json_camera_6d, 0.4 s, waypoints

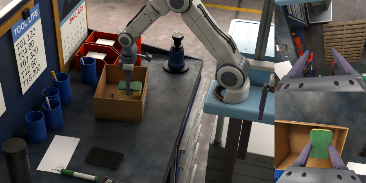R -34 -13 1927, 1 81 58, -11 58 -81, 52. L 406 78 1332, 0 81 58, 96 17 -23, 80. Camera 1223, 0 -81 -58
{"right": {"position": [-0.034, -0.013, 1.927], "rotation": [0.994, 0.062, -0.095, -0.113, 0.576, -0.809], "gripper": 0.052}, "left": {"position": [0.406, 0.078, 1.332], "rotation": [0.282, -0.559, 0.780, 0.960, 0.167, -0.227], "gripper": 0.080}}

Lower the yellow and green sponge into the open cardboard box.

{"right": {"position": [-0.034, 0.059, 1.982], "rotation": [0.993, 0.073, -0.096, -0.120, 0.575, -0.809], "gripper": 0.050}, "left": {"position": [0.406, 0.078, 1.332], "rotation": [0.282, -0.558, 0.780, 0.960, 0.166, -0.227], "gripper": 0.080}}
